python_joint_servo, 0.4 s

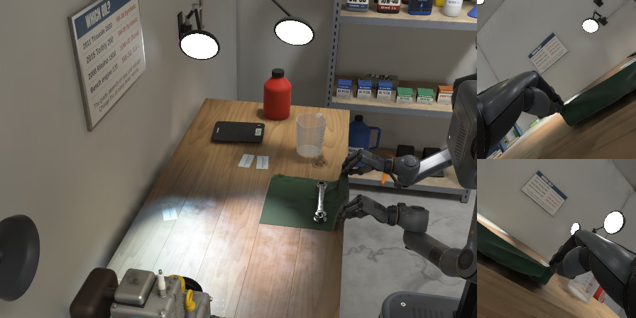R joints -28 30 -33 118 -97 -38 111, 442 -144 64, 80 -3 -60, 60 -3 80, 0, tips 15 41 124, 24 49 125, 6 49 125, -13 48 121. L joints 10 58 -73 119 -72 -72 115, 447 120 66, 80 -2 -60, -60 3 -80, 0, tips 15 -44 124, 24 -52 125, 6 -50 126, -13 -48 121. Torso joints 635. Base. Camera 544 1505 1126, 15 -83 -53, -98 -17 -1
right.servo_j([-0.492, 0.530, -0.576, 2.054, -1.697, -0.655, 1.939])
right.gripper.move(0.000)
right.move_thumb(0.015, 0.041, 0.124)
right.move_index(0.024, 0.049, 0.125)
right.move_middle(0.006, 0.049, 0.125)
right.move_ring(-0.013, 0.048, 0.121)
left.servo_j([0.181, 1.013, -1.275, 2.076, -1.255, -1.254, 2.001])
left.gripper.move(0.000)
left.move_thumb(0.015, -0.044, 0.124)
left.move_index(0.024, -0.052, 0.125)
left.move_middle(0.006, -0.050, 0.126)
left.move_ring(-0.013, -0.048, 0.121)
torso.move(0.635)
base.move(0.000, 0.000, 0.000)

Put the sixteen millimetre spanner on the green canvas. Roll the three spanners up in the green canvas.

right.servo_j([-0.487, 0.377, -0.572, 2.169, -1.165, -0.602, 1.297])
right.move_thumb(0.023, 0.079, 0.102)
right.move_index(0.022, 0.026, 0.112)
right.move_middle(0.006, 0.037, 0.119)
left.servo_j([0.234, 1.046, -1.222, 2.209, -0.924, -1.203, 1.806])
left.move_thumb(0.023, -0.081, 0.103)
left.move_index(0.022, -0.027, 0.113)
left.move_middle(0.006, -0.037, 0.118)
